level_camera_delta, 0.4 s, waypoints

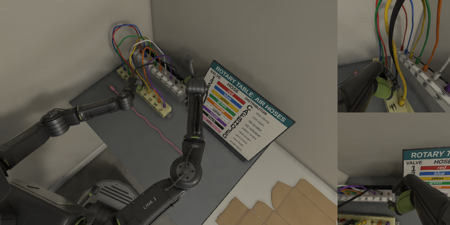R 85 813 527, -51 77 39, 82 30 48, 13, tips 15 28 124, 15 67 125, 6 44 74, -10 41 66, -22 39 59. L -125 963 604, 55 73 40, 57 2 -82, 0, tips 17 -36 124, 16 -57 125, 6 -45 62, -10 -43 56, -22 -42 51. Base. Camera 1034, 1 91 42, 100 -1 0

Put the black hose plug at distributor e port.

R500500500500500500501t501499500i500500500m500500500r500500500l500500500 L501513497500500500499t504464481i507535479m500500500r500501500l500500500 B500500500
